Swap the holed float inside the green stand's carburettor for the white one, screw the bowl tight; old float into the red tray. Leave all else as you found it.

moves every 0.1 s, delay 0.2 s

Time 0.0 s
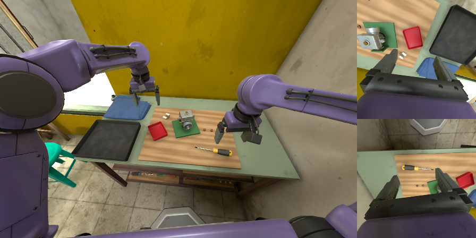C548 R549597312500600500400500493094e620540267 L463595362500600500400500493094e443522282

hold
B502500504
B507500515
B514500532
R498500502 L498501502 B520501548
R497501503 L496502502 B526501561
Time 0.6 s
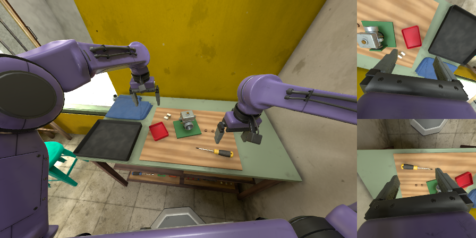C548 R549597312500600500400500493094e619540268 L462594362500600500400500493094e443522283

B530502570
R498500501 B533502575
L499500500 B533502578
B533502575
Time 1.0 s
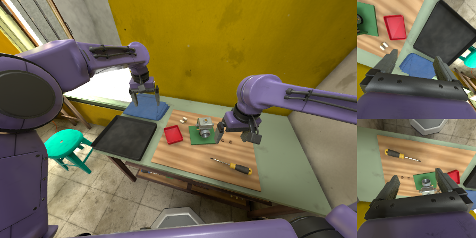C548 R549597312500600500400500493094e620540267 L462595361500600500400500493094e443522282

B530502570
B527502561
B521501548
R501499498 B515501533
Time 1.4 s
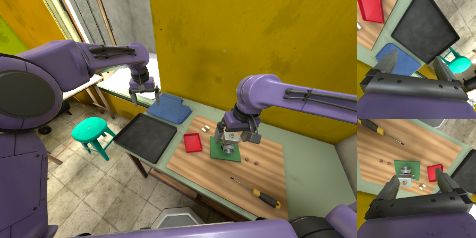C548 R549597312500600500400500493094e620540266 L462595361500600500400500493094e443522281

L502498498 B507501516
R503499497 L504498498 B502500501
B500500487
B500500474
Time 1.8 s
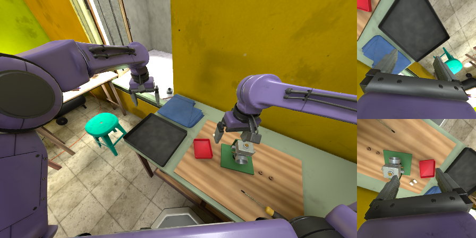C548 R549597312500600500400500493094e620540266 L462595361500600500400500493094e443522281

B500500463
L501501501 B500500452
R501500499 B500500443
L502499500 B500500434
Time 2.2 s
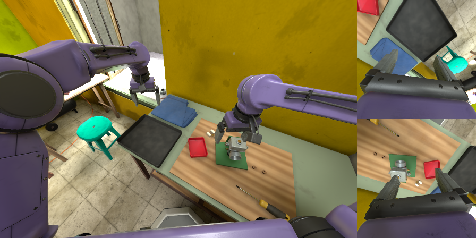C548 R549597312500600500400500493094e620540266 L463595362500600500400500493094e443522282

B500500427
R501500499 B500500421
B500500417
B500500415
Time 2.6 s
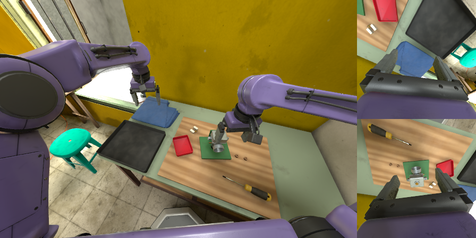C548 R549597312500600500400500493094e620540266 L463595362500600500400500493094e443523282

L501500499 B500500415
B500500417
B500500420
B500500425
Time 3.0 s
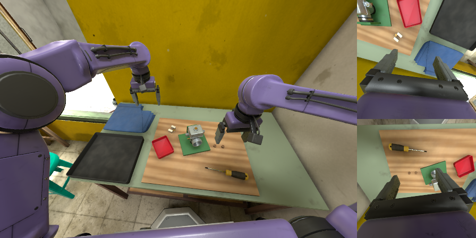C548 R550597312500600500400500493094e620540266 L463595362500600500400500493094e443523282

B500500432
L499499500 B500500441
L498500500 B500500450
L498500500 B500500460
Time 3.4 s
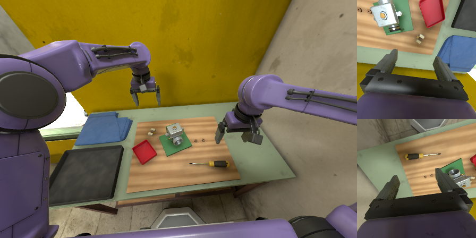C548 R550597312500600500400500493094e620540266 L463595362500600500400500493094e443523282

R499500501 B500500472
L498500500 B500500484
R498500501 L497500499
hold
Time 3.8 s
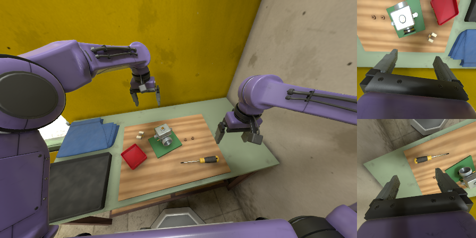C548 R549597312500600500400500493094e620540266 L463595362500600500400500493094e443523282

hold
L500500500
hold
hold
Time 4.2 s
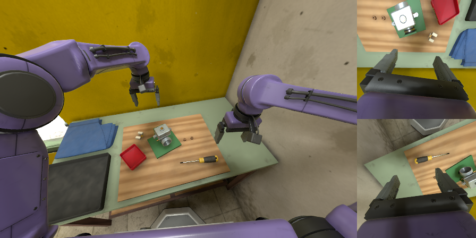C548 R549597312500600500400500493094e620540267 L463595362500600500400500493094e443522282

hold
hold
R497492503500500503464 L507503495500504500466
R494484507500500507500 L516506489500509500500
R490471514499500513500 L528510481500516500500
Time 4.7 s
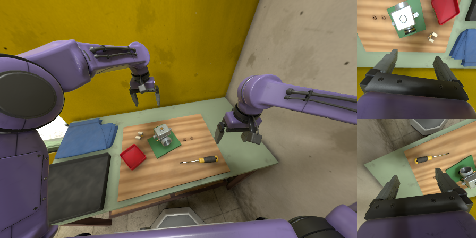C548 R549597312500600500400500493091e620540266 L463595362500600500400500493094e443522282

R487462518499500517500 L536513475500521500500
R485455521498500520500 L541516472500524500500
R484453522499500521500 L542517471500525500500
R484453522499500521500e498501506 L542516471500525500500
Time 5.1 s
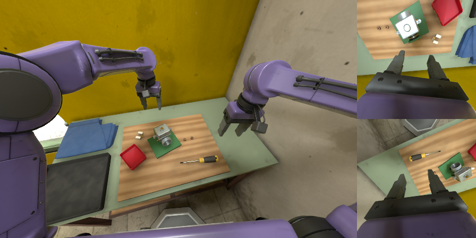C548 R546587317484599499402484493058e620540266 L472599355500600500401500513060e446520279

R483452522499500521500 L542516471500525500500
R484452522498500521500 L543516471500525500500
R484452522498500522500 L543517471499525500500
R484452522499500521500 L543517471499525500500
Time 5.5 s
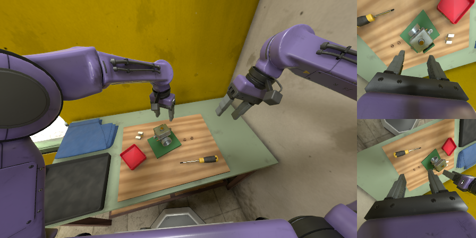C548 R540570325460592497409460493058e618539268 L487605345500600501409499542060e451518276

R484453521499500521500 L542518471499525499500
R487461518499500517500 L540522472500525499500e510507504
R490471513499501513500 L537527474500525499500e506512511
R494484508500501508500 L534532476500525500500e507516515
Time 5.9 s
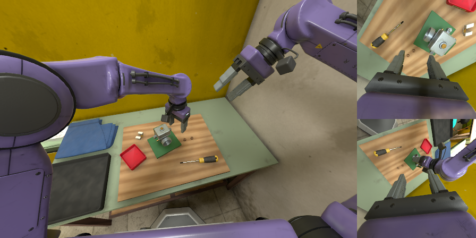C548 R535555331441580495420440494058e616538271 L501610336499600500424500565060e455519276

R497492504 L533535478500525500500e506521519
R499498501500500501500 L533536478500525500500e506525521
L533537478500525499500e506529523
L532537478500525499500e506533524
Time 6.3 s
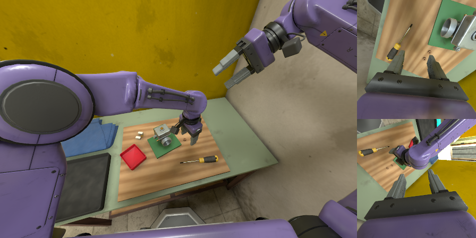C548 R533547335431572495428431495058e614537273 L515622326499600500451500587060e458527282

L531536478500524499500e506537524
L526530481500521500500e504535521
L520522486500516500500e503529516
L512513493500509500500e502518509
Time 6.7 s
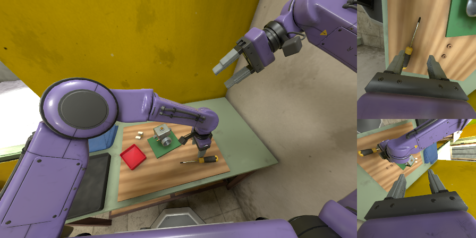C548 R532547335431572495428431495058e614537273 L526635319500600500479500598060e461539290

hold
L502502499
hold
hold
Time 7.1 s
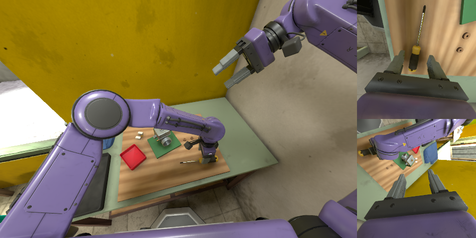C548 R532547335431572495428431495058e614537273 L530640316500600500490500599060e461544293

hold
L499508500e497507504
L499516500501501499500e496514508
L499525499e498519509
L499529500e499522509
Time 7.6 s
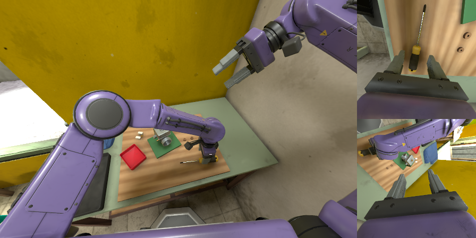C548 R532547335431572495428431495058e614537273 L530642316500600500490500600060e461546294

L500529500500500500500e500525509
L500525500e500522507
L500517499e501514504
L499510500
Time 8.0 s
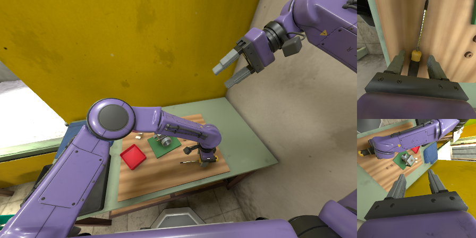C548 R532547335431572495428431495058e614537273 L530651316500600500491500600060e461552296

L500504500
L500502500
hold
L500500500500500500460
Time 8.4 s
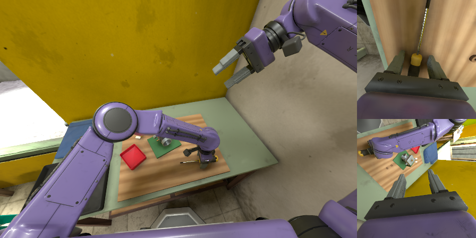C548 R532547335431573495428431495058e614537273 L530655316500600500491500600060e461556297

L500500500500500500460
L500499500500500500460
L499500500500500500473
hold
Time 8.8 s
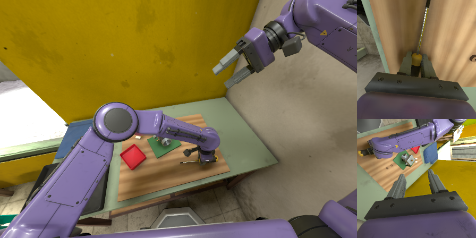C548 R532547335431572495428431495058e614537273 L530655316500600500491500600026e461556297

hold
L500500500
L500498500
L500489500
L499476500
L496459502500500497500
L492447504500500494500e469471498
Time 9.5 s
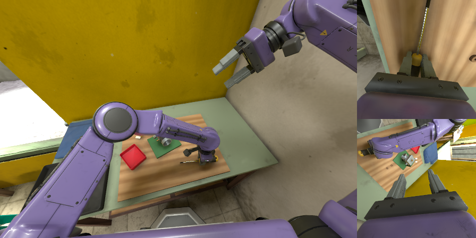C548 R532547335431572495428431495058e614537273 L530653316500600500491500600026e460553297

L485441508501500488500e450470499
L479440511501500484500e437474498
L475441513501501480500e429480495
L474441514501501479500e427488492
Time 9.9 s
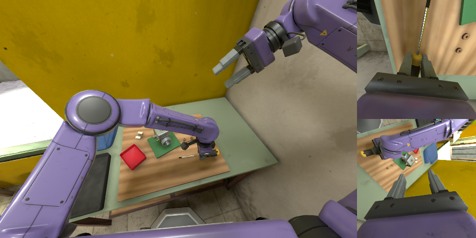C548 R532547335431572495428431495058e614537273 L528638317507600501490500600026e451546296

R495505499 L474441514501501479500e429495489
R490510499 L474441514502501480500e433501486
R482520498 L473442514502501480500
R476526499 L471444515501501479500
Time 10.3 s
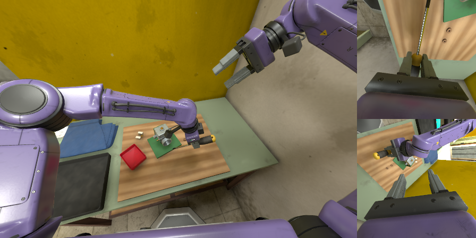C548 R532548335431572495428431495058e614537273 L518614322534594503491500600026e421540293

R472530498e498506509 L467448517501501479500
R472530498 L463455519501501480500
R477525498 L465466517501501483500
R483518498 L472476514501500487500
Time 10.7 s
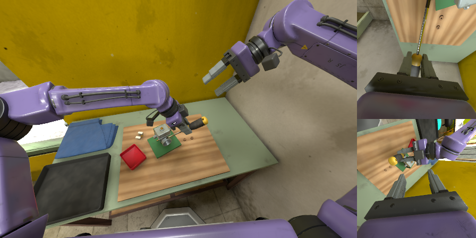C548 R523557334431573495428431495058e614539276 L508595328556582505492500600026e400545285

R491510499 L484486508
R496505499 L493493504500500497500
hold
hold
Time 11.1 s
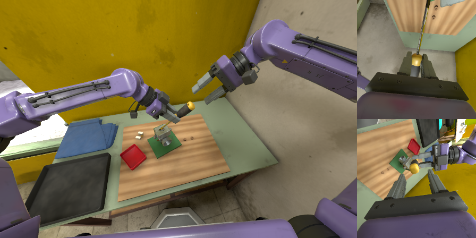C548 R518563334431573495428431495058e613539277 L499587332568573505493500600026e393549281

hold
hold
R494506499
R488513499
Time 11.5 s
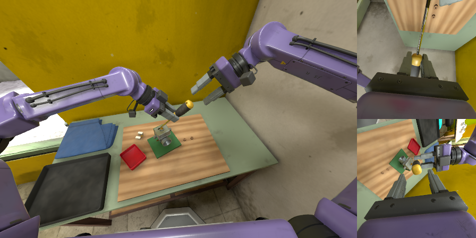C548 R517563334431573495428431495058e613539277 L498586333568573505493500600026e392550281

R480521499
R475526499 L500500500
R473528498
R473528497
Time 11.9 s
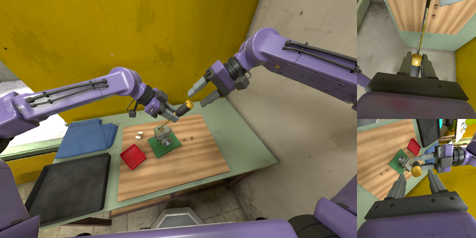C548 R513568334431573495428431495058e610539280 L498586333568573505493500600026e392550281

R476525498501500501500
R480521498
R486514499
R492508499
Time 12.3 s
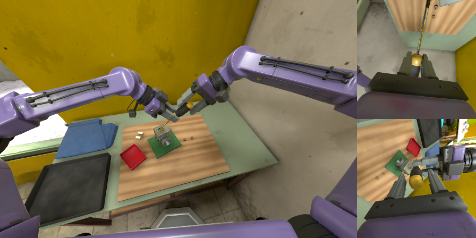C548 R504578333431572495428431495058e607539284 L498587333568573505493500600026e392550281

hold
hold
R500500500
R500500500500500500460
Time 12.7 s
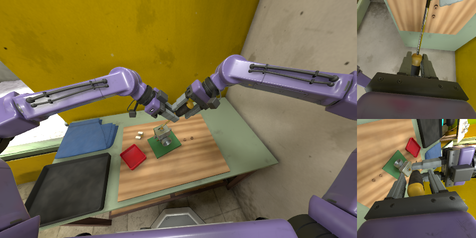C548 R501581333431572496428431494058e606539285 L498587333568573505493500600026e392550281

R500500500500500500460
R500500500500500500460
R500500500499500500469
L500500500501499500500
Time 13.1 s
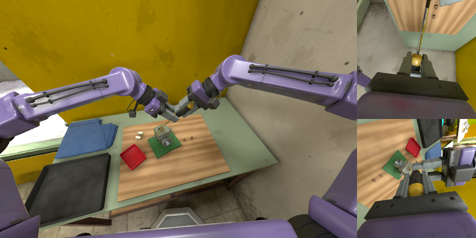C548 R501581333431572495428431494030e606539285 L498587332568573504494500600026e392550281

hold
L500499500
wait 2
L500500500501500500524
hold
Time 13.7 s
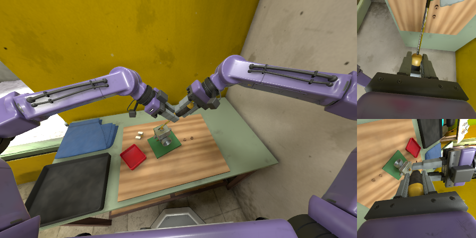C548 R501581333431572495428431494030e606539285 L498587332568573504493501600026e393550282

L500500500
hold
L496496500
L490489499
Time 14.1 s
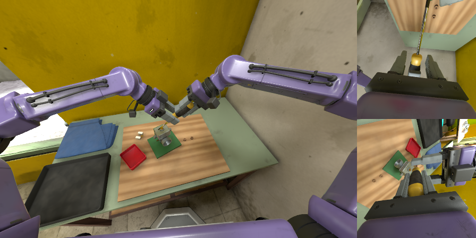C548 R501581333431572495428431495030e606539285 L498586333568573504493500600050e393550281

L480480499e488501489
L469472498500499500500
L461477499500499500535
L456492501500498501500
